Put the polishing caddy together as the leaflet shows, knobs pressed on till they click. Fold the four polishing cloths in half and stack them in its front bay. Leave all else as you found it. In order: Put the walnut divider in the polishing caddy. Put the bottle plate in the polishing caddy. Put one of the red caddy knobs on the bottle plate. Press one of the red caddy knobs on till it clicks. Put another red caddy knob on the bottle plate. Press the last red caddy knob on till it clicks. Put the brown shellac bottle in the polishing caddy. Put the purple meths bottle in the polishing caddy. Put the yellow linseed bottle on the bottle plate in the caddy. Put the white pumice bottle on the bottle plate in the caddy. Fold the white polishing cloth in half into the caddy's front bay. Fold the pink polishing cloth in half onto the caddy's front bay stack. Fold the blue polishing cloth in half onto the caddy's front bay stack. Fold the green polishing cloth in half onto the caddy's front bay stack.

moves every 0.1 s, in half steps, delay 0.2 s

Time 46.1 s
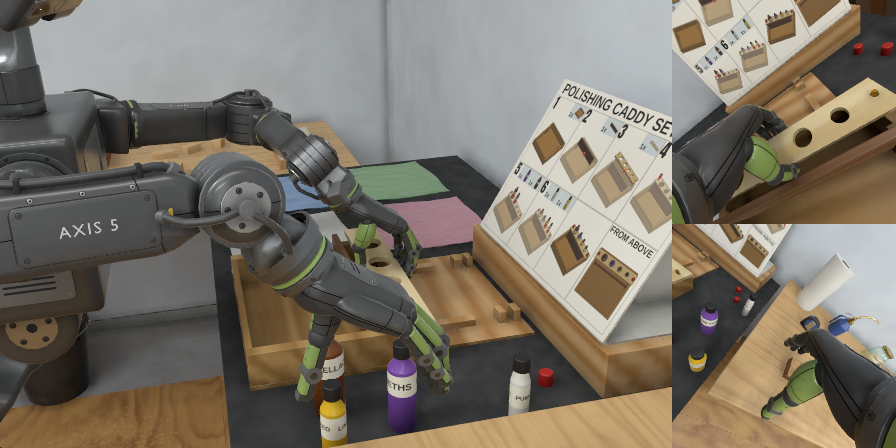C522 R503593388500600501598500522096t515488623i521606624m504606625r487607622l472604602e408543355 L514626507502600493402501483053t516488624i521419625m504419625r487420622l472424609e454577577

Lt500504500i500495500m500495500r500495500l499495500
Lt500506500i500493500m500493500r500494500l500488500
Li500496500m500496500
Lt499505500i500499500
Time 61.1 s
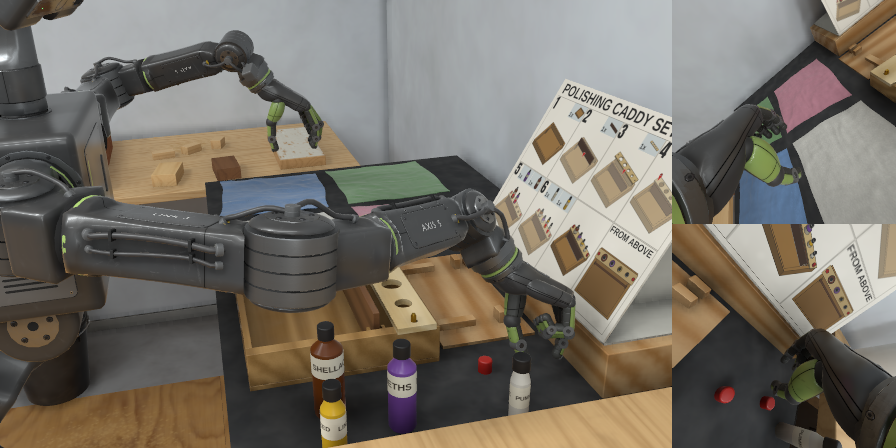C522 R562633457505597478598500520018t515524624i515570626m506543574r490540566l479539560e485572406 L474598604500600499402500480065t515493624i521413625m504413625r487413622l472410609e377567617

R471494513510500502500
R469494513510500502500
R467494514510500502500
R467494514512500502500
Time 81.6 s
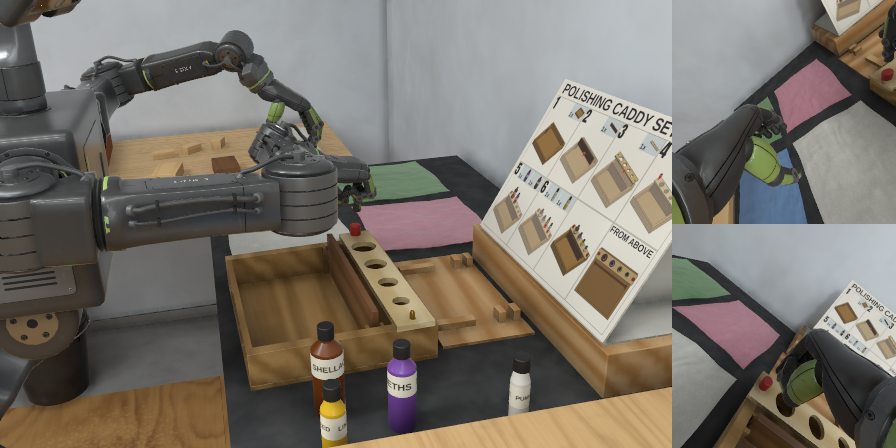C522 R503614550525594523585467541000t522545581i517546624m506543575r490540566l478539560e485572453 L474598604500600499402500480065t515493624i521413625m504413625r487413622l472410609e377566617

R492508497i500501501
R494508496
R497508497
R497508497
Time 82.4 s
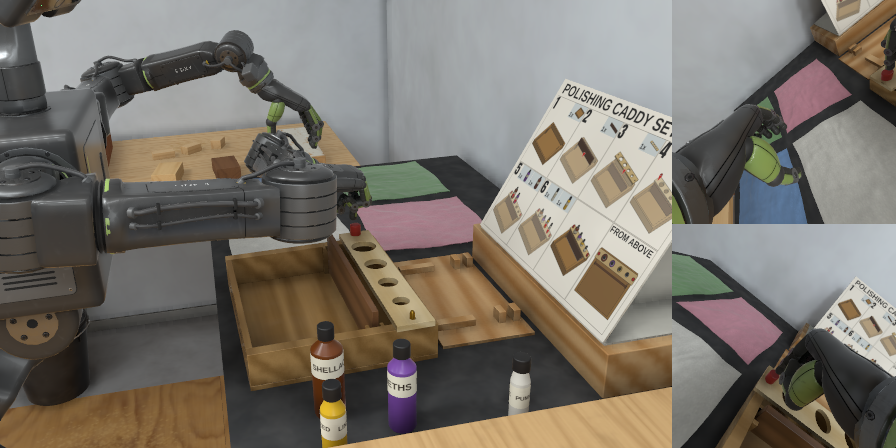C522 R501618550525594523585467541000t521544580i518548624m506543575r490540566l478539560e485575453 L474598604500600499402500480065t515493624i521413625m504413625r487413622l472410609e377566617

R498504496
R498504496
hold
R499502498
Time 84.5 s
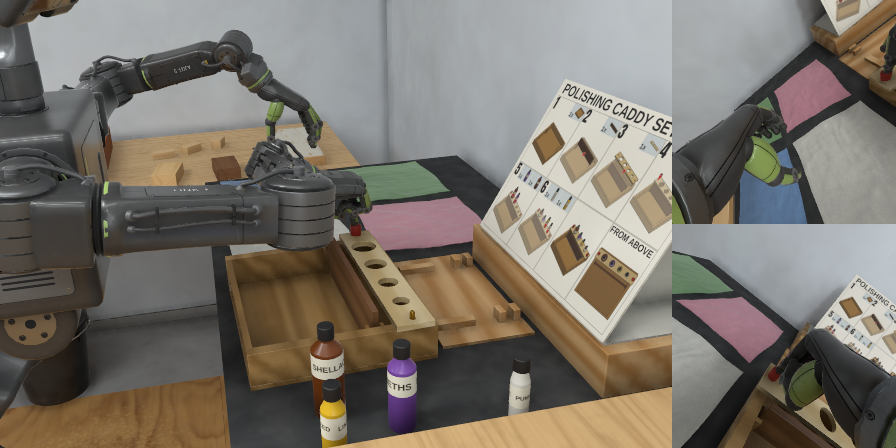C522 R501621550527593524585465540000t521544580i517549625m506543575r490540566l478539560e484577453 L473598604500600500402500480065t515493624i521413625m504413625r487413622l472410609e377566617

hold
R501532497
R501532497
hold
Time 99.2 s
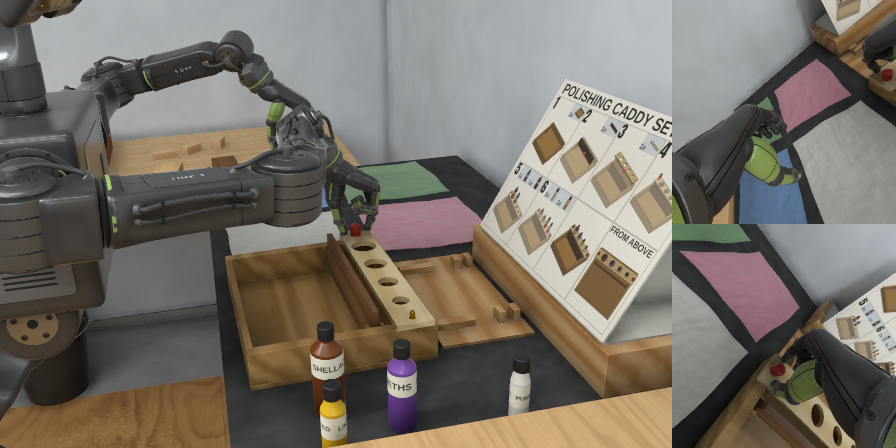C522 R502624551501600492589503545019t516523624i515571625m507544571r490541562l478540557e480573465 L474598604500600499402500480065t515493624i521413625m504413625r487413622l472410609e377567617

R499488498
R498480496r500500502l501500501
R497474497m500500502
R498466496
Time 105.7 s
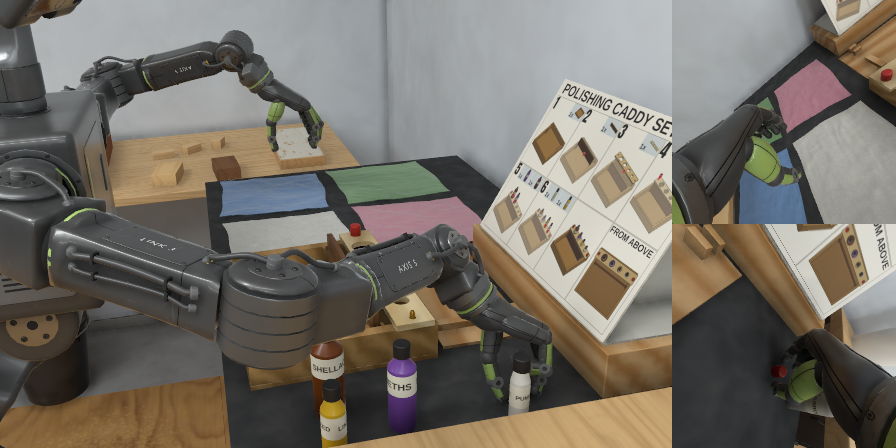C522 R554641448505596473598500520019t515523624i515571625m507544574r490540566l478539560e480579396 L474598604500600500402500480065t515493624i521413625m504413625r487413622l472410609e377567617

Rt500504500i500495500
hold
Rt500504500i500495500
Rt500503500i500495500
Rt500503500i500495500
Rt500503500i500495500
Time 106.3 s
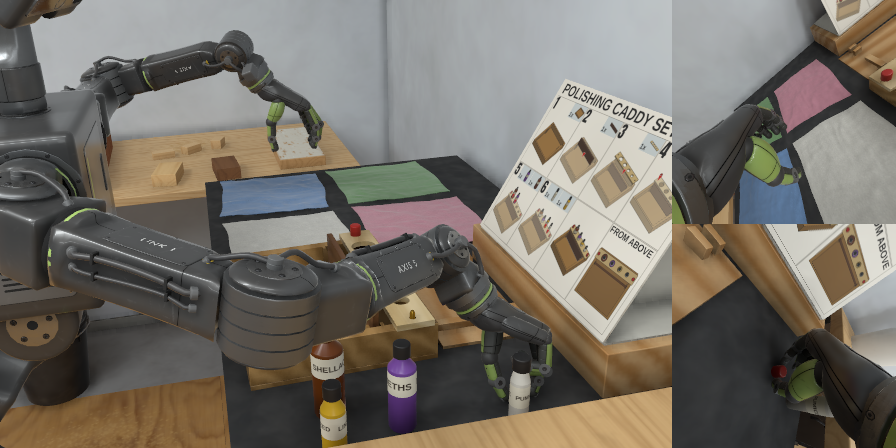C522 R554641448505596473598500521012t515527624i515565625m507544574r490540566l478539560e480579396 L474598604500600500402500480065t515493624i521413625m504413625r487413622l472410609e377567617

Rt500504500i501495500
Rt500501500i500497499
Rt501507498i501492497m500500498r500500498l501500499
Rt501512496i502488495m500500497r500500497l501500497
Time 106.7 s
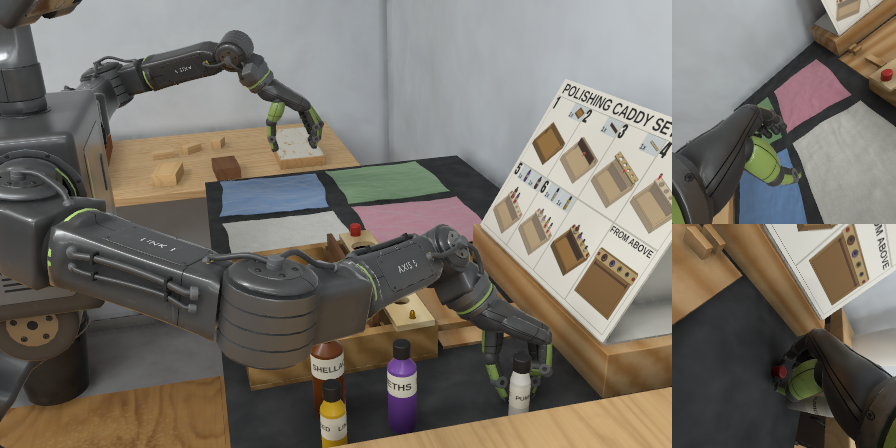C522 R554641448505596473598500520008t515529624i515561626m507544574r490540566l478539560e480579396 L474598604500600500402500480065t515493624i521413625m504413625r487413622l472410609e377567617

Rt501514496i502488496m500500497r500500497
Rt501515496i502488496m500500497r500500497l501500497
Rm500500497r500500497l501501497
Rt502514496i502487496m500500497r500500497
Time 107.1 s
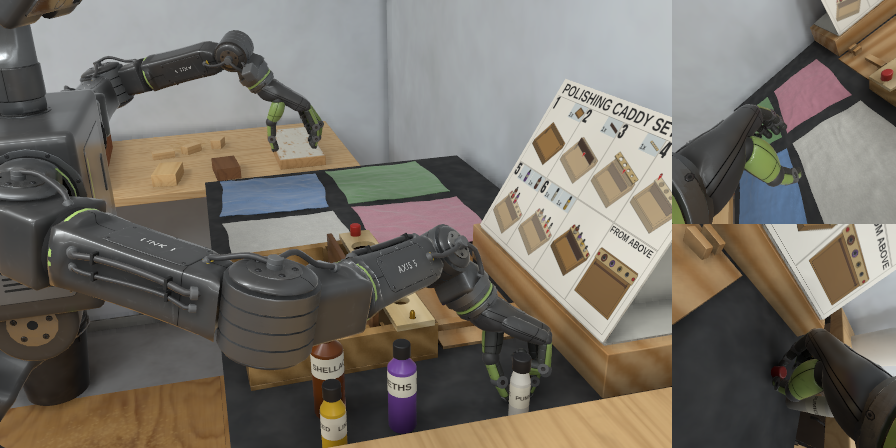C522 R554641448505596473598500520007t515530624i516560625m507544572r490540563l479539557e480579396 L474598604500600500402500480065t515493624i521413625m504413625r487413622l472410609e377567617

Rt502513496m500500497r500500497l500500498
R497496499m500500497r500501497l500500498
R497490499
R497484499m500500497r500501498l500501498
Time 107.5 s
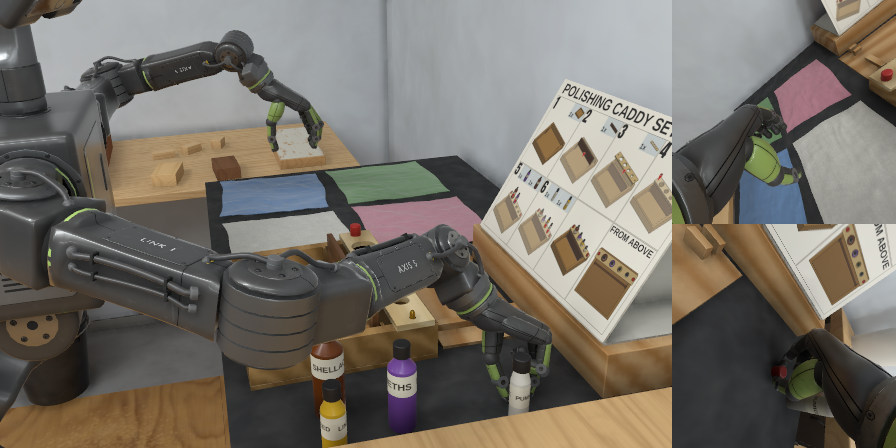C522 R554641448505596473598500520006t515531624i516560625m507544568r490540560l479539554e480579396 L474598604500600500402500480065t515493624i521413625m504413625r487413622l472410609e377567617

R498478501
R498472501m500500497r499501499l500501499
R499464503
R497458503
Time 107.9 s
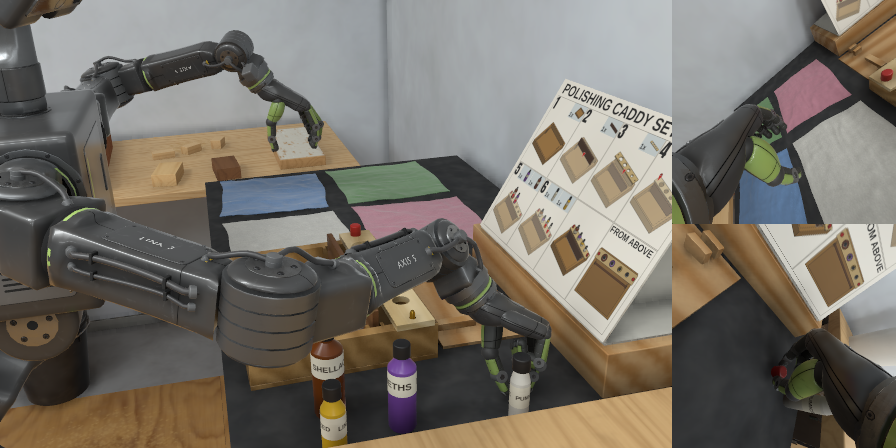C522 R554638449505596473598500521006t515531624i516560625m507545565r490541557l479540552e480578396 L474598604500600500402500480065t515493624i521413625m504413625r487413622l472410609e377567617

R496454506r500501499l500501499
R491454508
R484456513e503476503
R476462519
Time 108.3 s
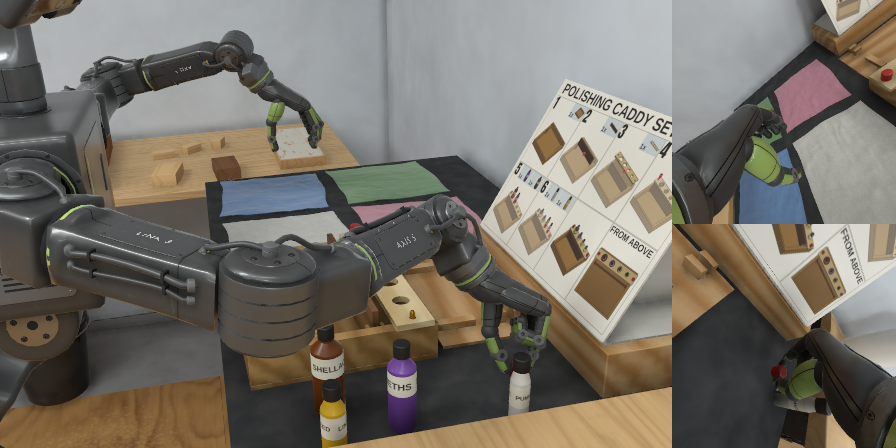C522 R553629450506596473598500520006t515531624i516560625m507544563r490542556l478541551e480574396 L474598604500600500402500480065t515493624i521413625m504413625r487413622l472410609e377567617

R469470524
R465478526
R464482528
R462484529
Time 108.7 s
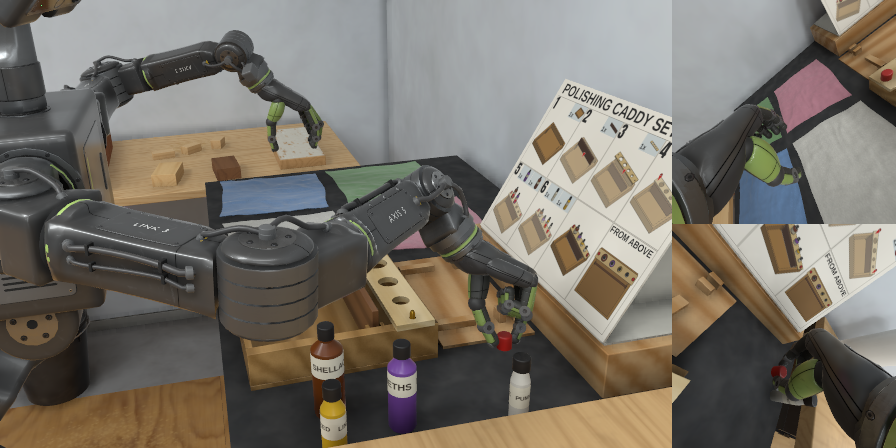C522 R548622454506596473598500521006t515531624i516560625m507544563r490542556l478542551e481571396 L474598604500600500402500480065t515493624i521413625m504413625r487413622l472410609e377566617

R462484529
R462484529
R462486527
R462486527
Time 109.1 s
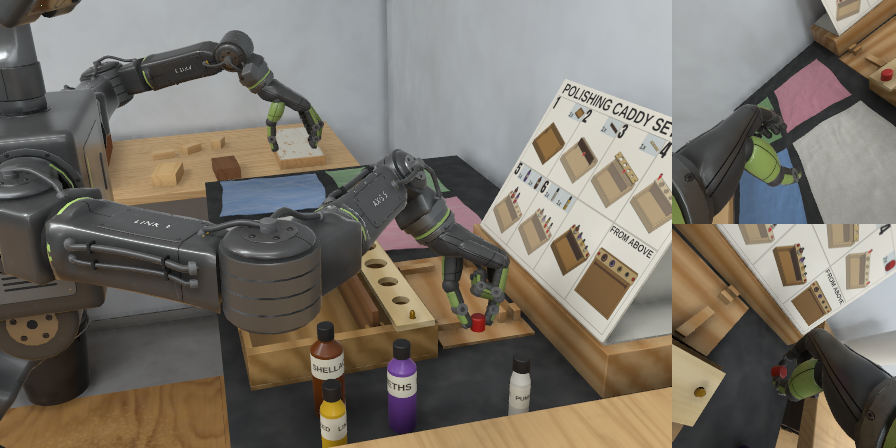C522 R540619461506596473598500520006t515531624i516560625m507544563r490542556l478542551e481570398 L474598604500600499402500480065t515493624i521413625m504413625r487413622l472410609e377566617

R462486527e509486516
R462486529e510486518
R463488527
R465492524
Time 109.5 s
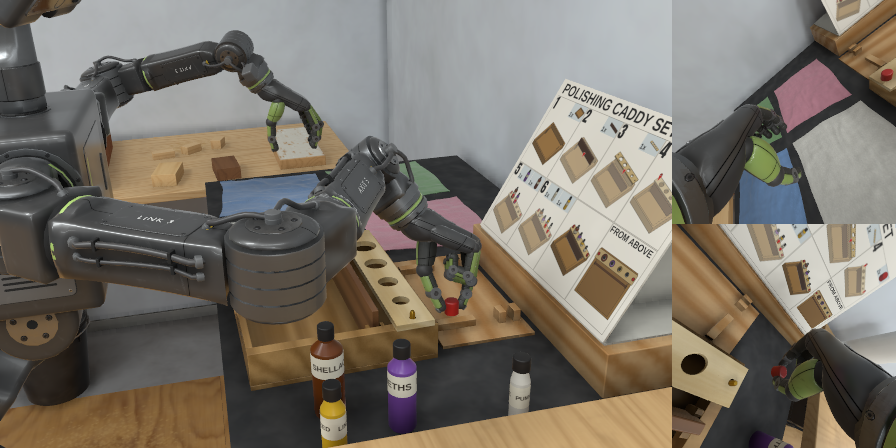C522 R532617467506596473598500520006t515531624i516560625m507544563r490542556l478542551e483568401 L474598604500600500402500480065t515493624i521413625m504413625r487413622l472410609e377567617

R469498520
R473502518
R476504515
R481508510
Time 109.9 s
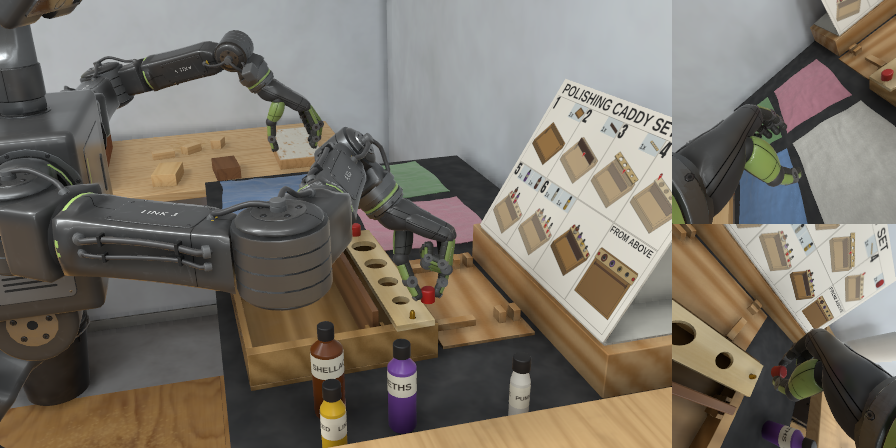C522 R525616472506596473598500520006t515531624i516560625m507544563r490542556l478542551e484568404 L474598604500600500402500480065t515493624i521413625m504413625r487413622l472410609e377567617

R487512506
R494512501
R497510499
R499506498
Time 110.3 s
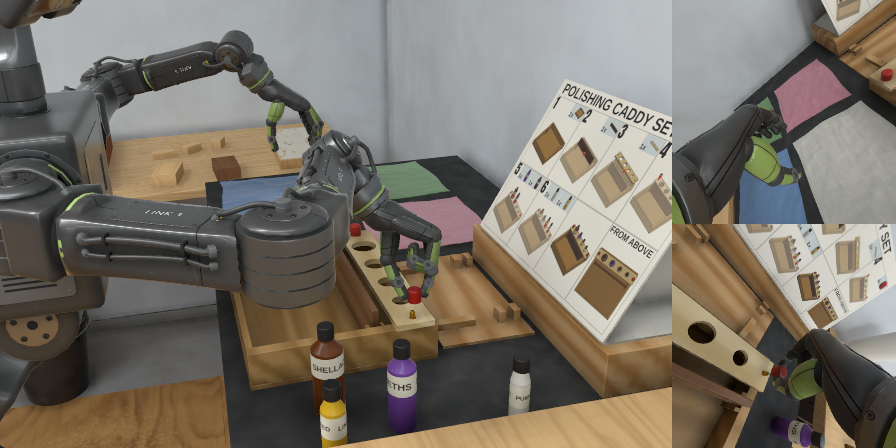C522 R522618475505596473598500520006t515531624i516560625m507544563r490542556l478542551e484569405 L474598604500600499402500480065t515493624i521413625m504413625r487413622l472410609e377567617

hold
hold
hold
R498500496
hold
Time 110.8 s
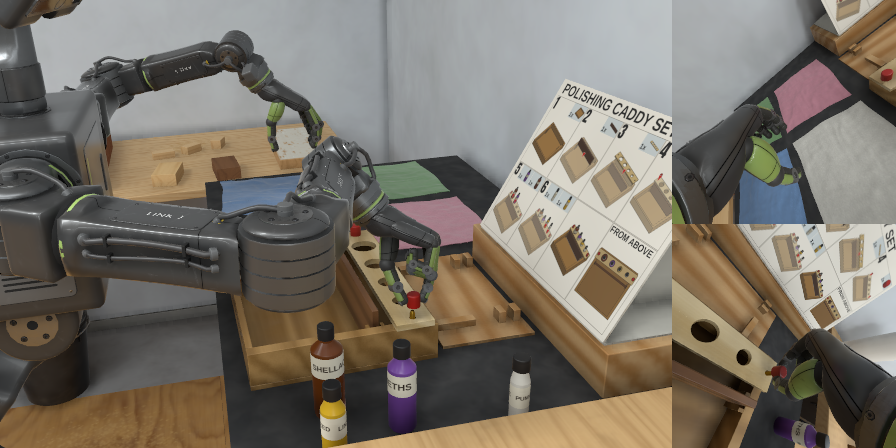C522 R522619475505596473598500520006t515531624i516560625m507544563r490542556l478542551e484570406 L474598604500600500402500480065t515493624i521413625m504413625r487413622l472410609e377567617

R497502497
R497504497
R497504497
R497504497
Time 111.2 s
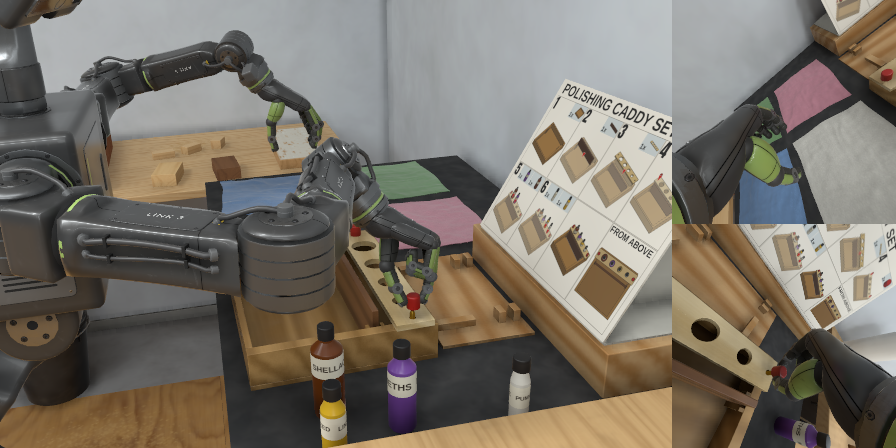C522 R521620475505596473598500520006t515531624i516560625m507544563r490542556l478542551e484570405 L474598604500600500402500480065t515493624i521413625m504413625r487413622l472410609e377567617

R499504498
R499504498
R499502498
R499502498
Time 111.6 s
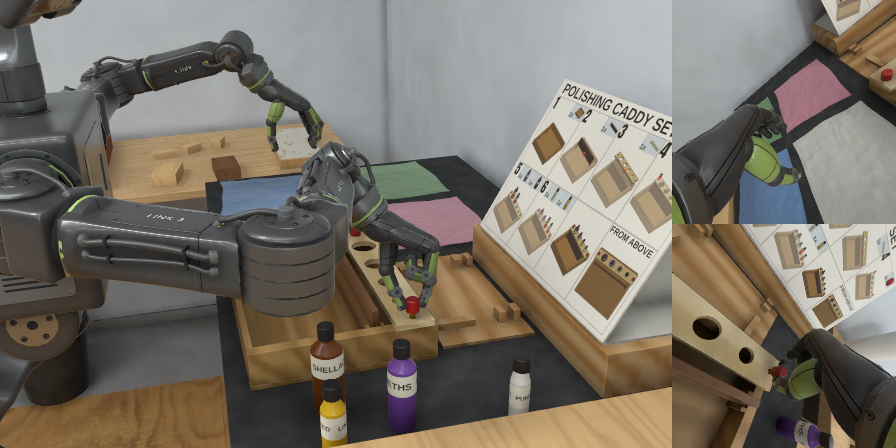C522 R521621475505596473598500520006t515531624i516560625m507544563r490542556l478542551e484571405 L474598604500600500402500480065t515493624i521413625m504413625r487413622l472410609e377567617

R499502498
R497502499
R497504497
R498504496
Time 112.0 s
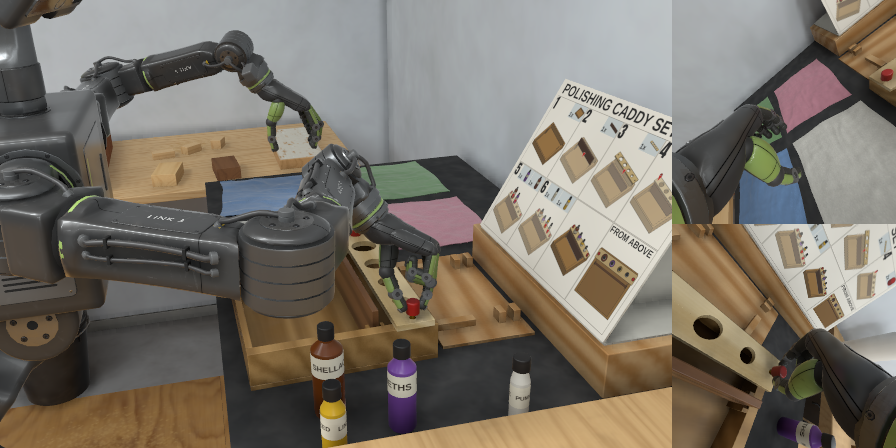C522 R521622475505596473598500520006t515531624i516560625m507544563r490542556l478542551e484572405 L474598604500600500402500480065t515493624i521413625m504413625r487413622l472410609e377567617

R499502498
R499502498
R499502498
R498502496
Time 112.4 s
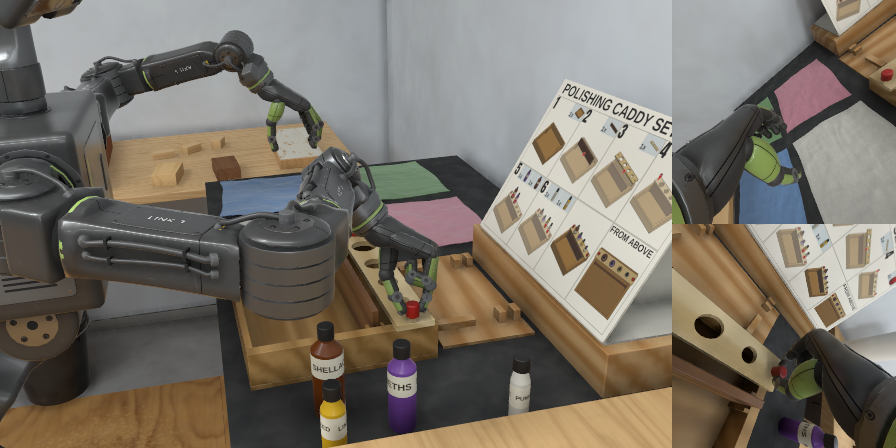C522 R521623475505596473598500520006t515531624i516560625m507544563r490542556l478542551e484572405 L474598604500600500402500480065t515493624i521413625m504413625r487413622l472410609e377567617

R498502496
R498502496
R499502498
R499502498
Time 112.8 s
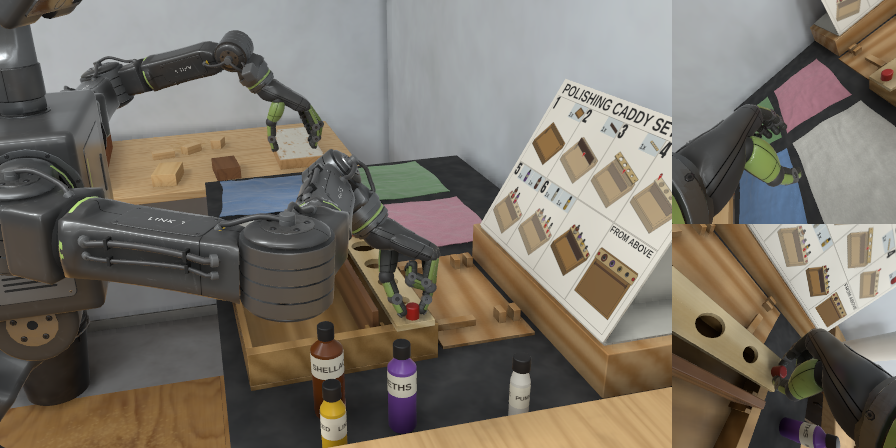C522 R521624475505596473598500520006t515531624i516560625m507544563r490542556l478542551e484573405 L474598604500600499402500480065t515493624i521413625m504413625r487413622l472410609e377567617

R499498498
hold
hold
hold
hold
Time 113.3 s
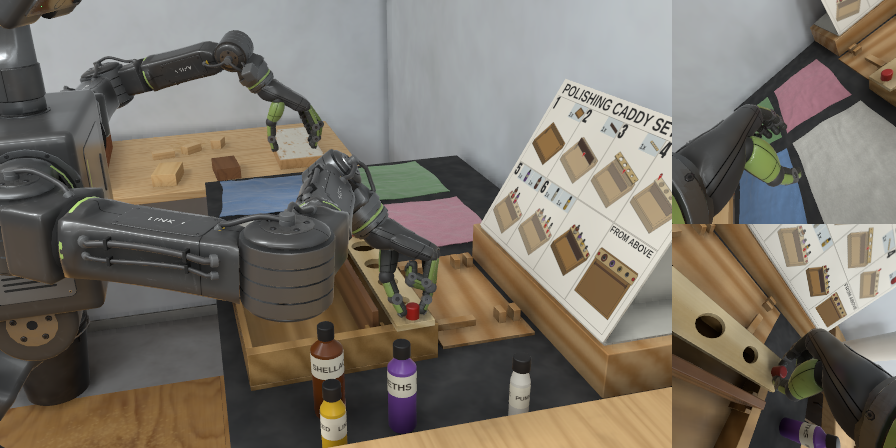C522 R521624475505596473598500520006t516531624i516560625m507544563r490542556l478542551e484573405 L474598604500600499402500480065t515493624i521413625m504413625r487413622l472410609e377567617

hold
Rt501512497i502488496r500501500
Rt500505499i501495499
Rt500499500i500501500r500499500
Rt500498500i500503500r500499500
R498500496t500496500i499504500
Rt500494500i499508500m500499503r500499502l500499501
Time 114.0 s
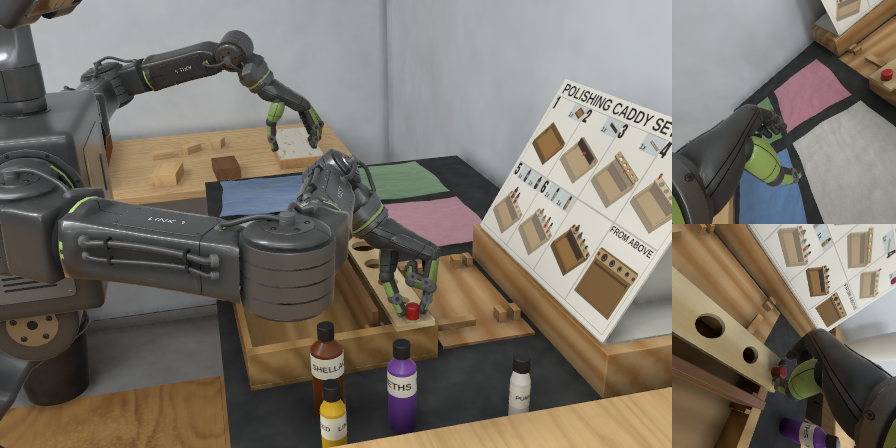C522 R521624475505596473598500520009t515529624i516561626m507544563r490542556l478542551e484573406 L474598604500600500402500480065t515493624i521413625m504413625r487413622l472410609e377567617

Rt500495500m500499507r500499506l501498505
Rt500498500i500504500m499500505r500499505l500499504
Rm499500503l500499503
Rm500500502r500500502l500499504
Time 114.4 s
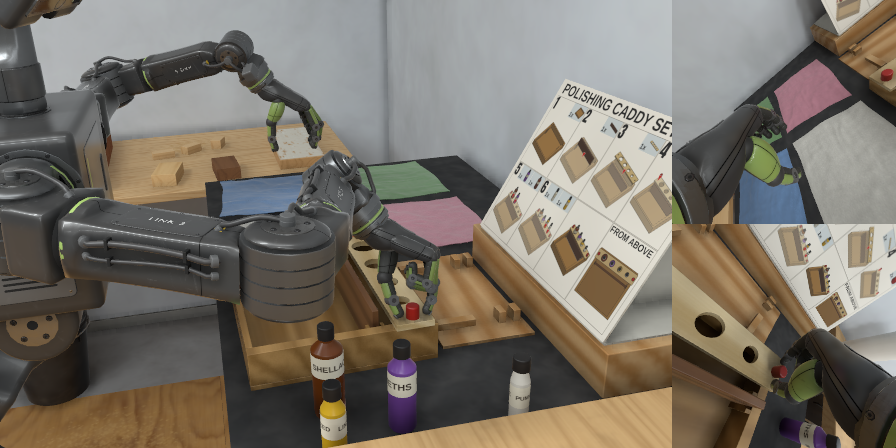C522 R521624475505596473598500520017t515524624i515569625m507543568r490541560l478540554e484573405 L474598604500600500402500480065t515493624i521413625m504413625r487413622l472410609e377567617

Rm500500502r500500502l501499504
R499494498m500500502r500500502
R499490498m500500502r500500502l501500502
R497486499m500500502r500500502l500500501
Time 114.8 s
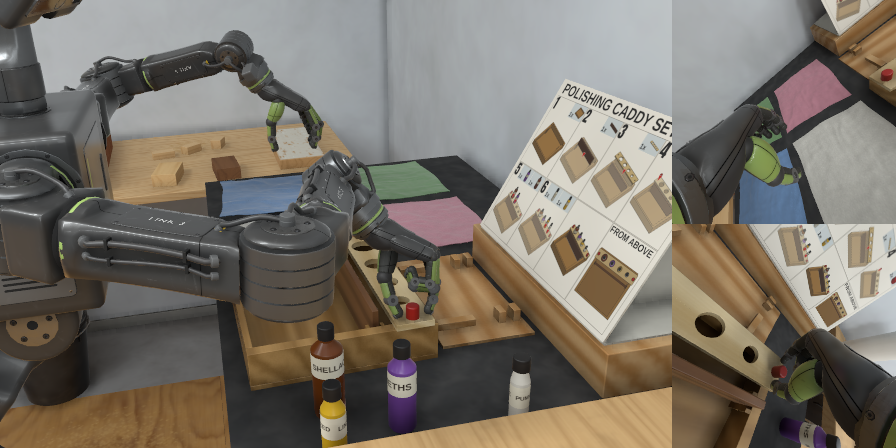C522 R521624475505596473598500520018t515524624i515569626m506543570r490540563l479539558e484573405 L474598604500600500402500480065t515493624i521413625m504413625r487413622l472410609e377567617

R497482499m500500502r500500502
R497476497501500497500m500500502
R498474496503500497500m500500502
R498476494508500494500
